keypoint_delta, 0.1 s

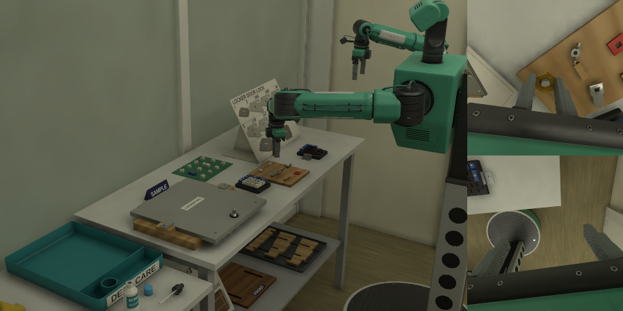R 571 700 2652, -1 100 0, 46 1 89, 110. L 180 962 2339, 0 100 -1, 18 -1 -98, 27. Base. Camera 1887, 0 38 92, 100 0 0

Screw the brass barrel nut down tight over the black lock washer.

R500500500 L500496499498500511502500491 B500500500
